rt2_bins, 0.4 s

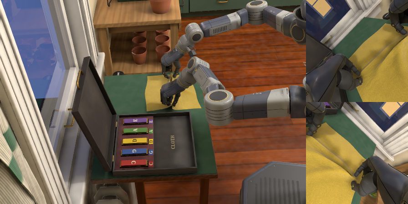R 627 -250 13, 0 0 -100, 95 32 0, 6, tips 16 30 122, 17 59 123, 6 43 68, -10 40 60, -20 40 54. L 593 -57 16, 0 0 -100, -100 -4 0, 1, tips 15 -34 125, 16 -57 126, 6 -44 75, -10 -40 67, -21 -39 60. Base. Camera 356 1140 1092, 19 -73 -66, -98 -20 -6

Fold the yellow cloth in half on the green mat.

0 127 128 127 128 128 128 255 128 133 127 128 124 127 128 129 126 128 129 126 127 129 125 128 128 129 128 128 128 254 128 124 128 129 133 128 128 128 128 128 128 128 128 128 128 128 128 128
